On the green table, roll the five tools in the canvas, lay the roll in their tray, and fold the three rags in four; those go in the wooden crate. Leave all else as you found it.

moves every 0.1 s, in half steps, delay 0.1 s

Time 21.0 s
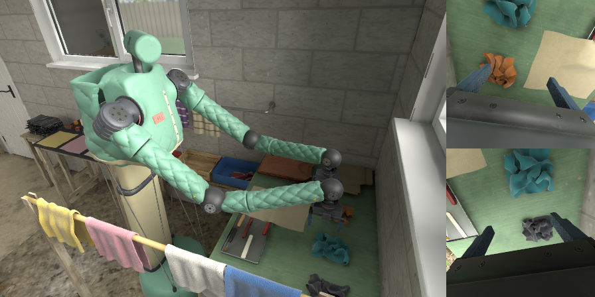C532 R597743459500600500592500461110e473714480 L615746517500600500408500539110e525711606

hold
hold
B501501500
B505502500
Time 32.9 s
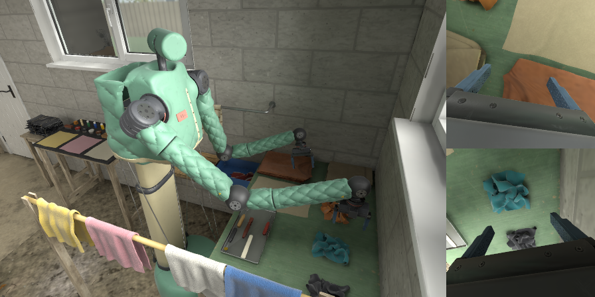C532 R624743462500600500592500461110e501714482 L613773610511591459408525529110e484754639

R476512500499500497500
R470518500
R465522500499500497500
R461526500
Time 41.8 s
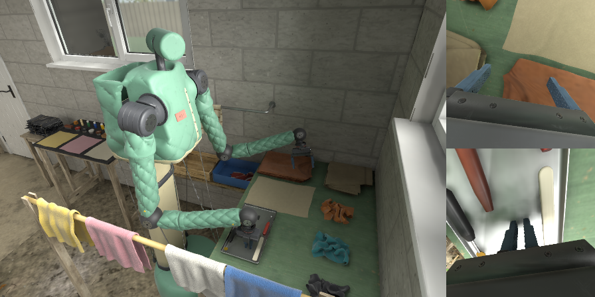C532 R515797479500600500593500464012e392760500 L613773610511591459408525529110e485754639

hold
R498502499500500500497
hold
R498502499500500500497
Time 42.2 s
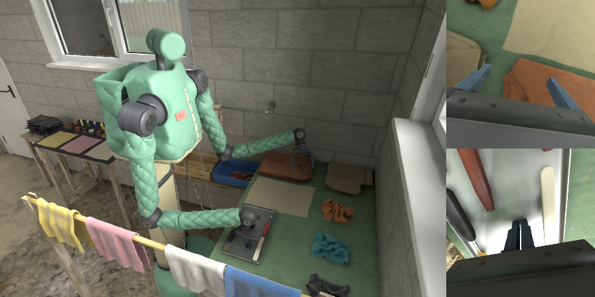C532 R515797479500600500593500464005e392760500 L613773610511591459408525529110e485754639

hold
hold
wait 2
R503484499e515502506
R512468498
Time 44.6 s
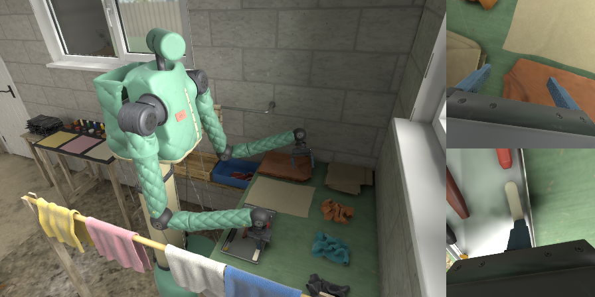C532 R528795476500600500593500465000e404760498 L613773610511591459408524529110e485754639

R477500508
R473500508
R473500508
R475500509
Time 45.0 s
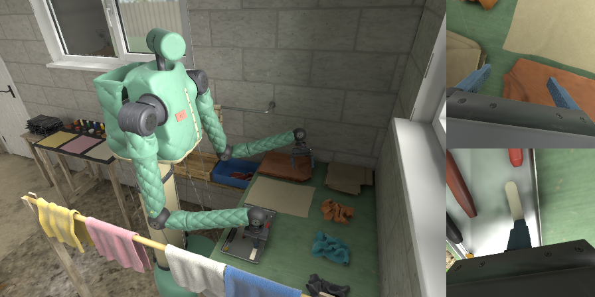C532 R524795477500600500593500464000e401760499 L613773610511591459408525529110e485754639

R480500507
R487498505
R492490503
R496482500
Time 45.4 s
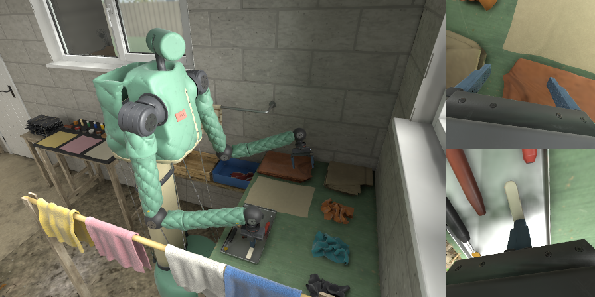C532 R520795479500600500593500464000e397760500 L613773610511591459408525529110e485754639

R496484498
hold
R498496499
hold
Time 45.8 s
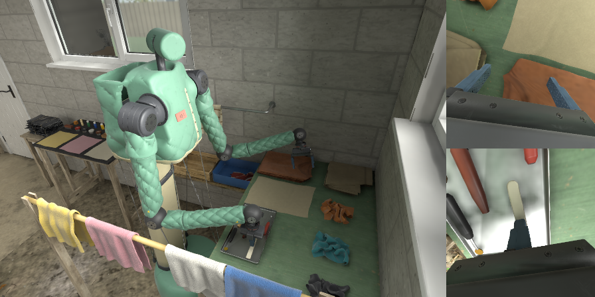C532 R520793479500600500593500464000e397760499 L613773610511591459408525529110e485754639

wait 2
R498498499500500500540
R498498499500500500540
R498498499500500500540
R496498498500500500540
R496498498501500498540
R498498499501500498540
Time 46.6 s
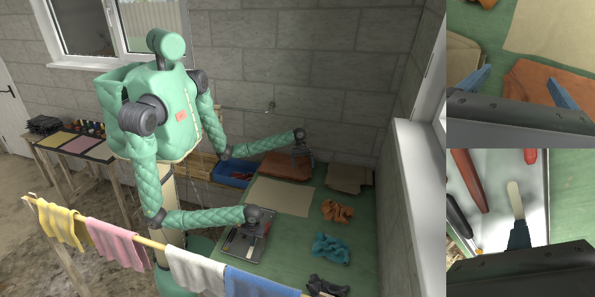C532 R520793479500600500593500464006e397760499 L613773610511591459408525529110e485754639

R498498499500500500533
hold
hold
hold
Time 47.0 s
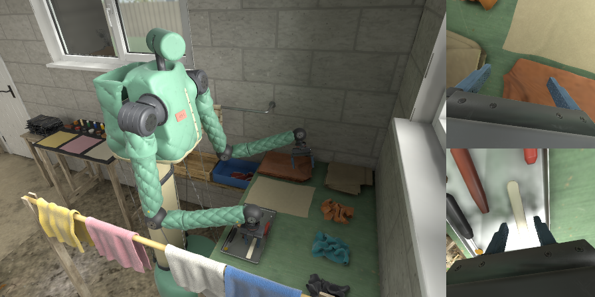C532 R520793479500600500593500464050e397760499 L613773610511591459408525529110e485754639

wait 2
R498506499
R499514497e508500508
R499518497500502500500e508500508
R499518497e507500503
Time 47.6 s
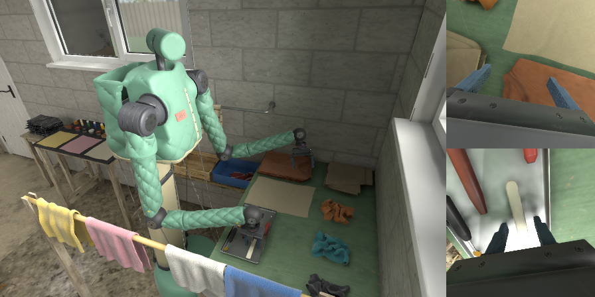C532 R520795479500600500593500464050e397760500 L613773610511591459408525529110e485754639

R499512497
hold
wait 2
R498498499500500500497
R498498499500500500497
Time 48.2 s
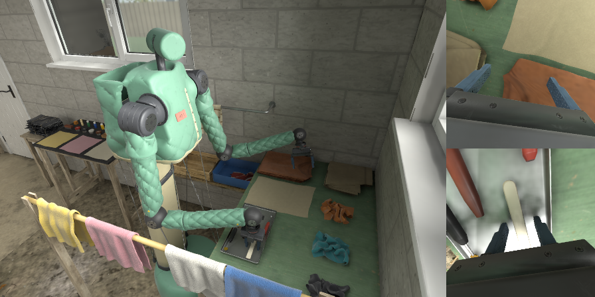C532 R520797478500600500593500464050e397760500 L613773610511591459408525529110e485754639

hold
R498498499501500498497
hold
R496498498500500500497
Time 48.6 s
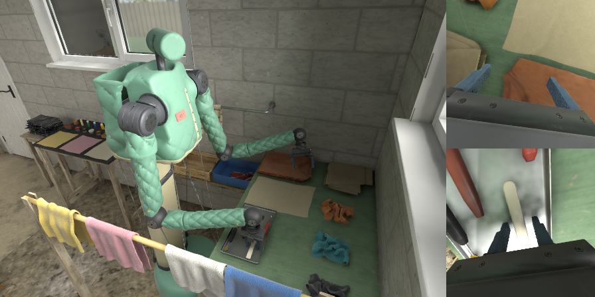C532 R521797478500600500593500464044e397760500 L613773610511591459408525529110e485754639

hold
R498498499500500500497
hold
R498496499500500500497
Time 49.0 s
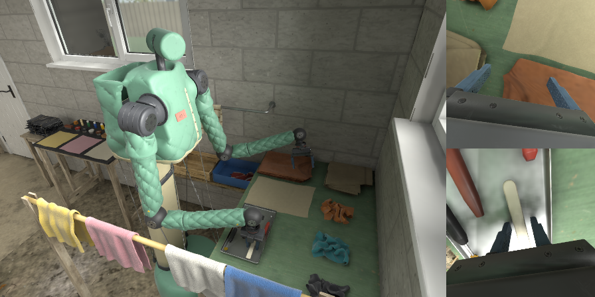C532 R520797478500600500593500464038e397760500 L613773610511591459408525529110e485754639

hold
R498498499500500500497
hold
R498498499501500498497
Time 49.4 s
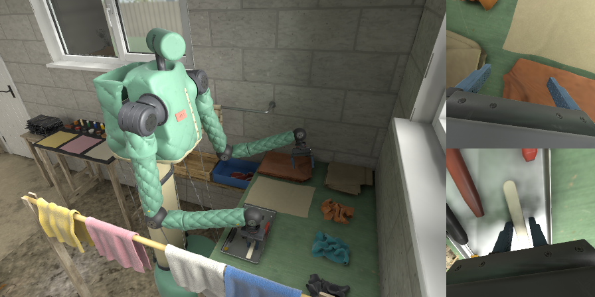C532 R521797478500600500593500464032e398760500 L613773610511591459408525529110e485754639

hold
R496498500500500500497
hold
R498498499500500500497
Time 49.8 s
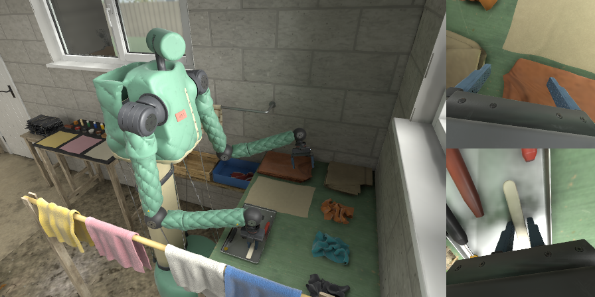C532 R520797479500600500593500464026e397760500 L613773610511591459408525529110e485754639

hold
R498498499500500500497
hold
R498498499500500500497
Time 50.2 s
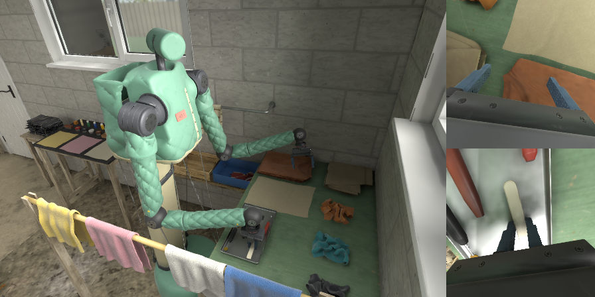C532 R520797479500600500593500464022e397760500 L613773610511591459408525529110e485754639

hold
R498498499500500500497
R496498498500500500497
R496498498500500500497
R498498499500500500497
R498498499500500500497
R498498499500500500497
R499482502500500500497
R502456505501500498497
R504444511501502498497
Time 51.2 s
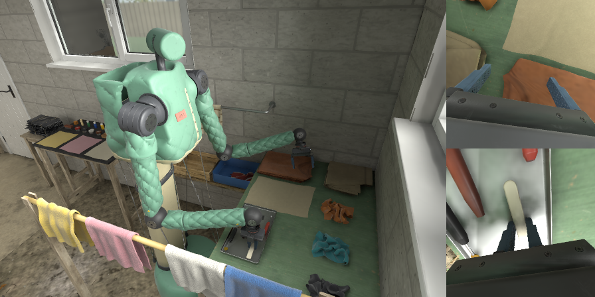C532 R521795479500600500593500464021e398760500 L613773610511591459408525529110e485754639

R507448514500502500497
R511462520500500500497e529502513
R515480526500500500497
R517492536
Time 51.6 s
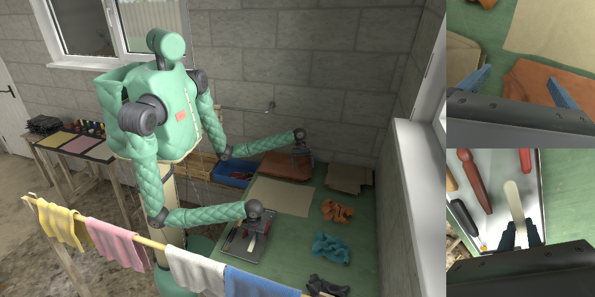C532 R523786481500600500593500463021e401760501 L613773610511591459408525529110e485754639

R523496543
R528496551
R533496560
R539496567e546498539
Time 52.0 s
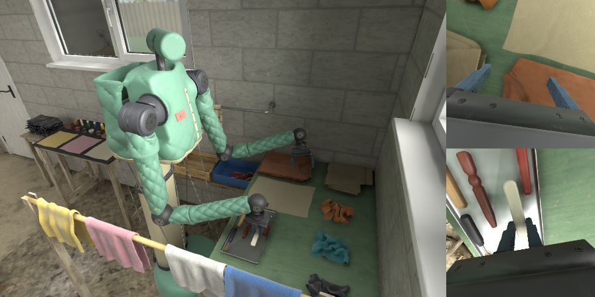C532 R528785490500600500593500463021e406760506 L613773610511591459408525529110e485754639

R541496572500502500497e548496545
R547496579500502500497e555494545
R548496581501500498497e554492541
R551496585e557490535
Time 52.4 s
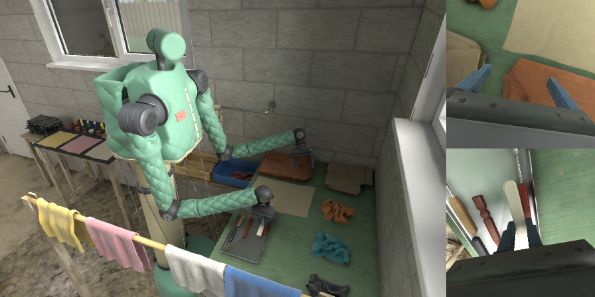C532 R538785507500600500592500462021e417759516 L613773610511591459408525529110e485754639

R552494588e560490506
R553494588500500500500e566490498
R552496586e568490488
R553496590e573486481
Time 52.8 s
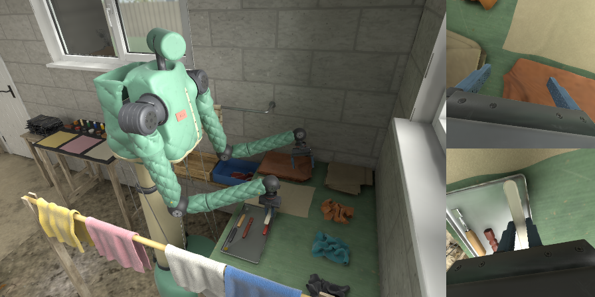C532 R548785524500600499593500462021e425758517 L613773610511591460408525529110e484754639

R553496588e580482460
R552496588e584478466
R551496583e589476466
R548496580503502499500e590472469
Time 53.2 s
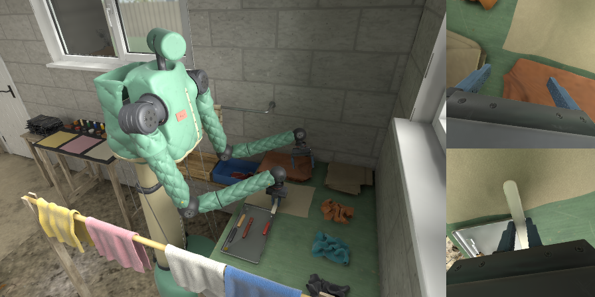C532 R561785544500600499593500462021e444754510 L613773610511591460408524529110e484754639

R545496574e590466469
R542496568e580466491
R540496563e571468511
R536504559e568470510
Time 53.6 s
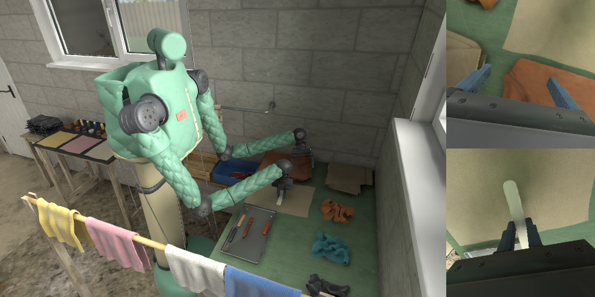C532 R571785560500600500592500461021e459748508 L613773610511591460408524529110e484754639

R536516557e568466510
R533530549e566464502
R526538540e553470508
R517540522
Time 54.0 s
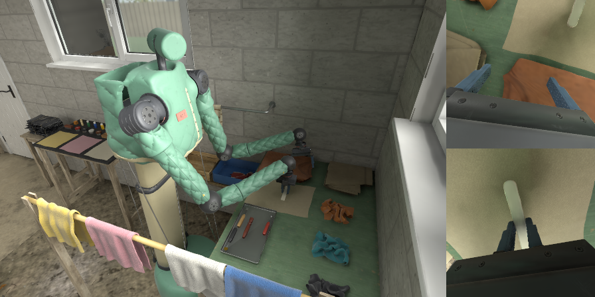C532 R578789570500600500592500461021e468743508 L613773610511591459408525529110e484754639

R505532509
R499522502
R496516498
R496508498
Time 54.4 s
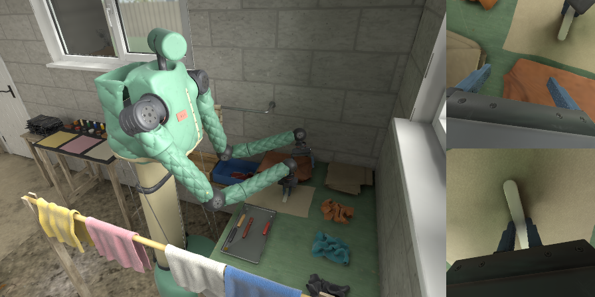C532 R581797573500600500592500461021e471742509 L613773610511591459408525529110e484754639

R498502499
hold
hold
hold
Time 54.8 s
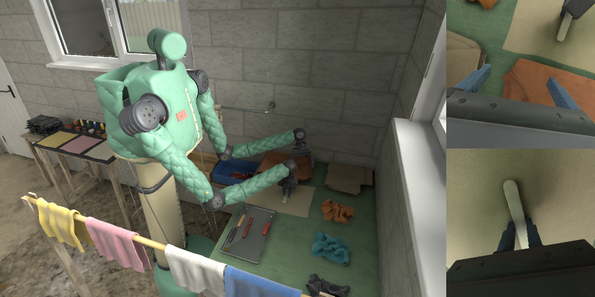C532 R581798573500600500592500461021e471742510 L613773610511591459408525529110e484754639

R496496498500500500512
hold
hold
hold
R497482497
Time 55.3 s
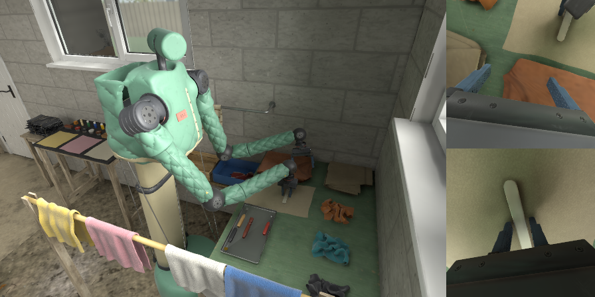C532 R580798573500600500592500461033e471742509 L613773610511591459408525529110e484754639

R496458494
R492440488
R486436483
R479440478
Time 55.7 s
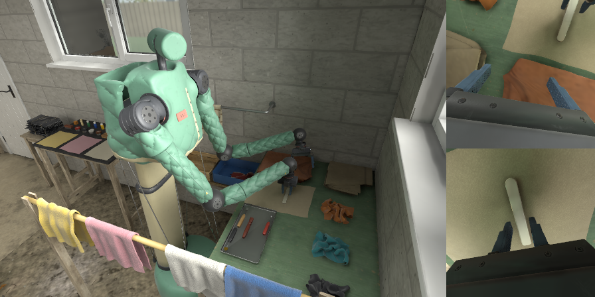C532 R580791572500600500592500461033e470742508 L613773610511591459408525529110e484754639

R472444473
R475458478
R488478488
hold
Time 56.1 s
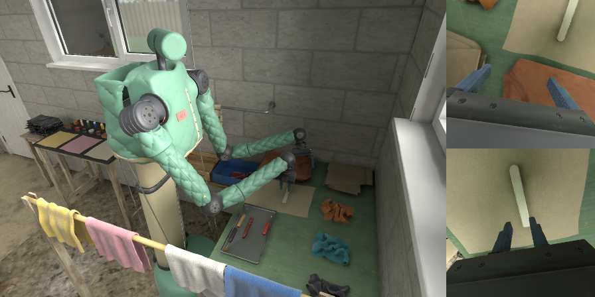C532 R575780567500600500592500461033e468743503 L613773610511591459408525529110e484754639

hold
hold
hold
hold
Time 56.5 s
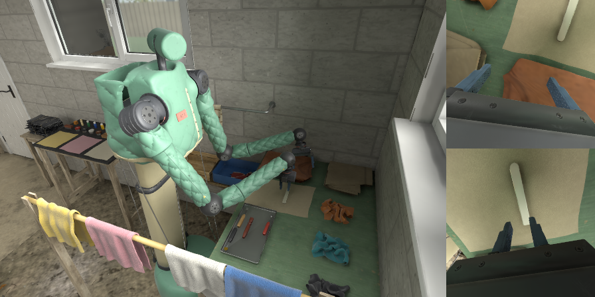C532 R576780567500600500592500461033e468743503 L613773610511591459408525529110e484754639

R494498498
R492498494
R487498490503500499500e493504506
R482500486504498500500e482510507
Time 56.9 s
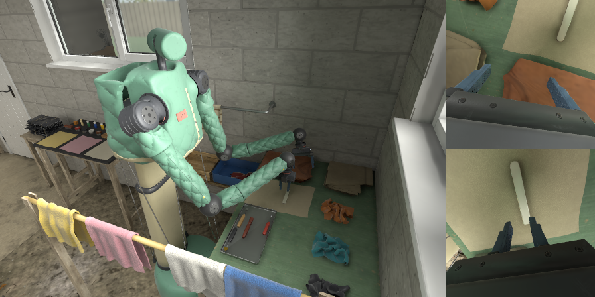C532 R575780566500600500592500461033e467743502 L613773610511591459408525529110e484754639

R477502482506498501500e473514508
R472500473506498501500e467518505
R467502466507498499500e459520504
R462504457509500499500e448522504
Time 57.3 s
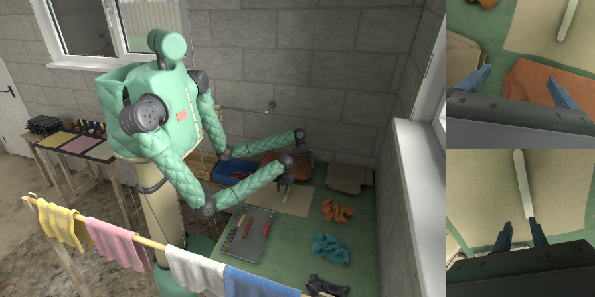C532 R570781562500600505593502463033e460747503 L613773610511591459408525529110e484754639

R456508451509500499500e441524505
R449510441507500499500e434526506
R444510437505500498500e428526506
R437510425505500498500e421524505
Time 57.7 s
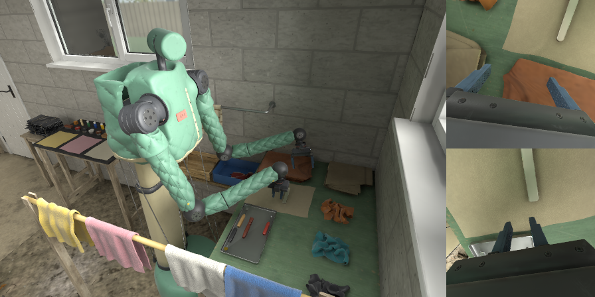C532 R560783550501599511593503463033e442754504 L613773610511591459408525529110e484754639

R433510419e417522506
R424512413503500499500e413518506
R419512409501502498500e408516506
R413512404e406514505
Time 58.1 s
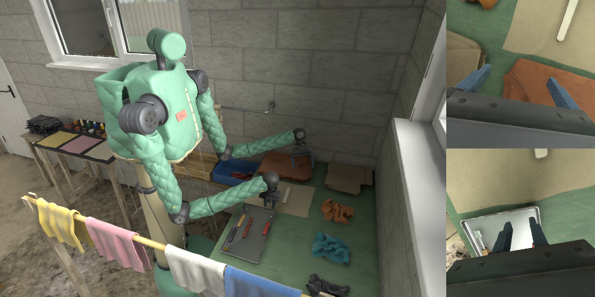C532 R545786532502599514593503462033e421759505 L613773610511591459408525529110e484754639

R408510404498502499500e408510506
R405506402496502500500e409506504
R404504404494502499500e411502503
R402502408493500501500e415498505
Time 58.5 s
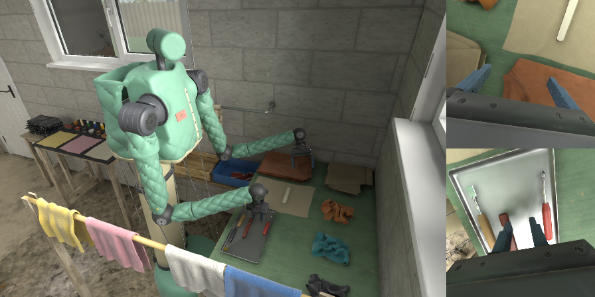C532 R525787512503599512592502461033e400760506 L613773610511591459408525529110e485754639

R403500412493500501500e420496505
R408496419492500503500e427494503
R412494425490500502500e432492501
R419490435490500502500e439492500
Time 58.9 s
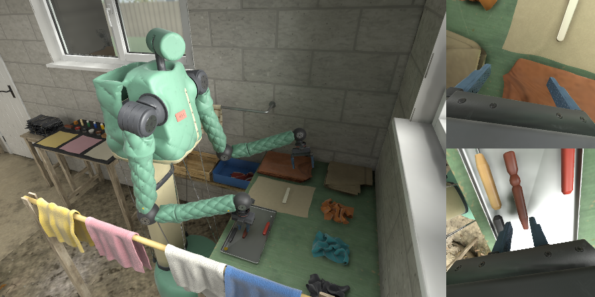C532 R506787495502600506592501461033e383759507 L613773610511591459408525529110e485754639

R427490442492500503500e448492499
R440490452493500501500e459492500
R450490463495500502500e469492502
R462492473495500502500e478496499
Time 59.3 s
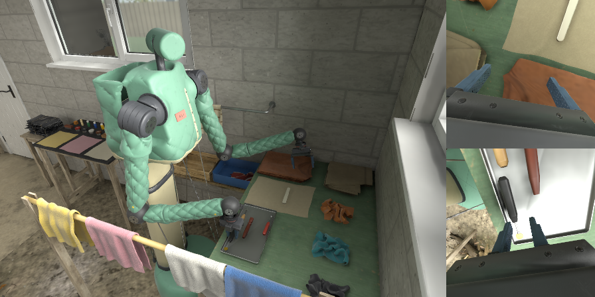C532 R493785485501600502592500461033e372757507 L613773610511591459408525529110e485754639

R473494482e487498499
R487498490e496500498
hold
R498498499
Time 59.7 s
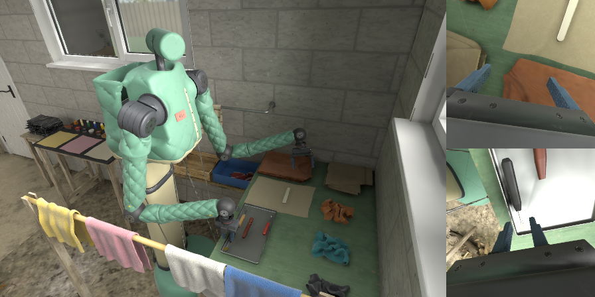C532 R490785483500600500592500461033e369756507 L613773610511591459408525529110e485754639

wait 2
R497508497500500500497
R498516495500500500497
R496520494
R497520497500500500497
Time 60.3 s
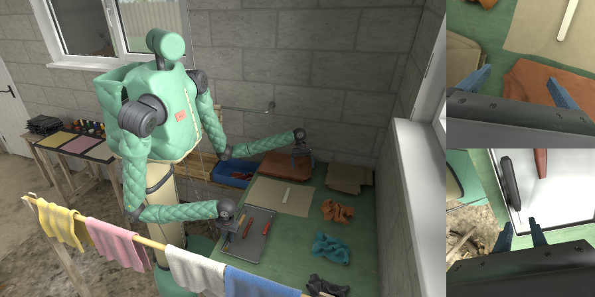C532 R490787482500600500592500461030e369756507 L613773610511591459408525529110e485754639

R497520497
R497518497500500500497
R496516498
R498516499500500500497
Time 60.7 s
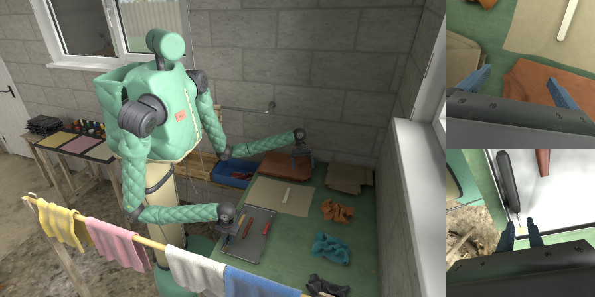C532 R490791482500600500592500461024e368756507 L613773610511591459408525529110e485754639

R498514499
R498514499501500498497
R498512499
R498512499e506502507
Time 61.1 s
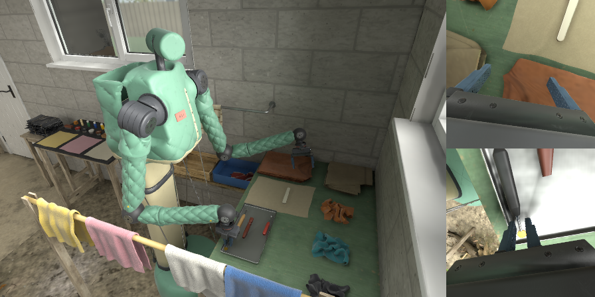C532 R490795482500600500592500461018e367756507 L613773610511591459408525529110e485754639

hold
R497502501
hold
hold
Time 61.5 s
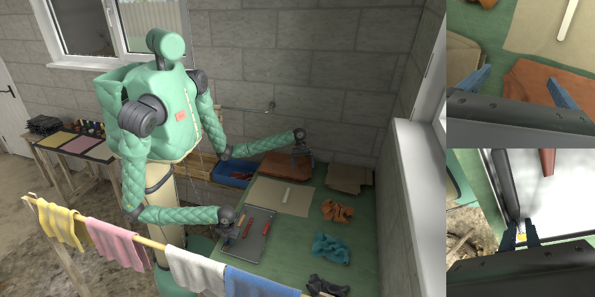C532 R490796482500600500592500461018e367756508 L613773610511591459408525529110e485754639

R496498498500500500493
hold
hold
hold
R498498499500500500496
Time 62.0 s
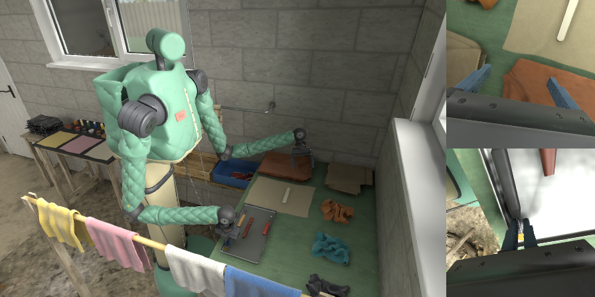C532 R490796482500600500592500461011e367756508 L613773610511591459408525529110e485754639

hold
R498498499500500500497
hold
hold
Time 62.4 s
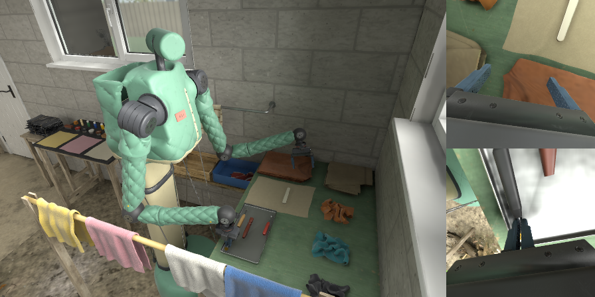C532 R490796482500600500592500461004e367756508 L613773610511591459408525529110e485754639

hold
R498480499
R500460500
R502452501
R503456503
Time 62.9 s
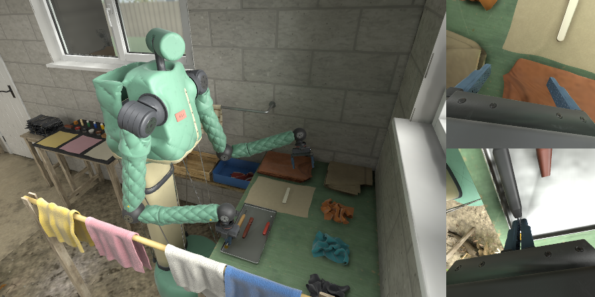C532 R490791482500600500592500461004e368756507 L613773610511591459408525529110e485754639

R503464503
R507472505e520504504
R509484508e523506508
R516490513e527506509
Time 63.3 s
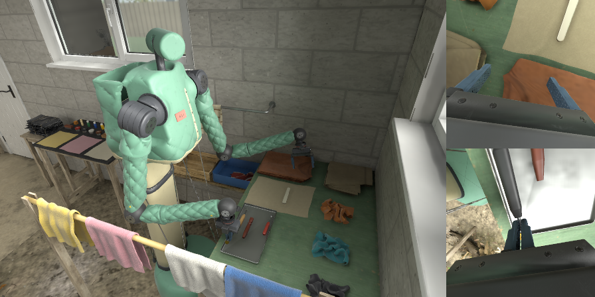C532 R492785483500600500592500461004e370756507 L613773610511591459408525529110e485754639

R524494521e531508509
R532494531e540508513
R540494539e547510518
R547494547e554510521
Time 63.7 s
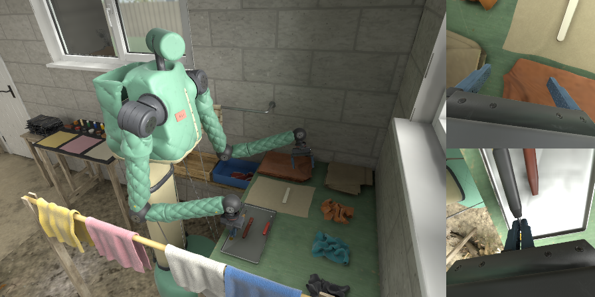C532 R497784488500600500592500461004e376758509 L613773610511591460408525529110e485754639

R555494554e561508524
R563494562e568508529
R567494566e573506533
R572496570e576504535
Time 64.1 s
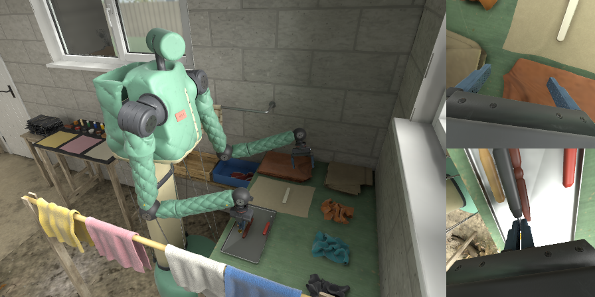C532 R512783502499600500592500461004e391760516 L613773610511591460408525529110e485754639

R573496573e578500536
R578494577e582498537
R579494580e584496532
R580494582e587496511
